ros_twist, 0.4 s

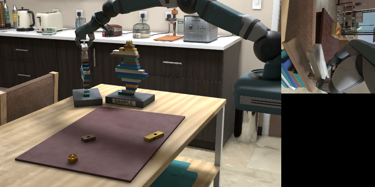R 882 -43 274, 40 -50 -77, 78 62 1, 12, tips 15 27 124, 16 64 125, 6 45 63. Base. Camera -113 1377 526, 43 -86 -27, -90 -44 -1

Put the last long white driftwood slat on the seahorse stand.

twist: {linear: {x: 0.000, y: 0.000, z: -0.061}, angular: {x: 0.01, y: -0.02, z: 0.00}}
gripper: {position: 0.000}
thumb: {thumb_x: 0.000, thumb_y: 0.000, thumb_z: 0.000}
index: {index_x: 0.000, index_y: 0.000, index_z: 0.000}
middle: {middle_x: 0.000, middle_y: 0.000, middle_z: 0.000}
cmd_vel: {linear: {x: 0.000, y: 0.000}, angular: {z: 0.000}}
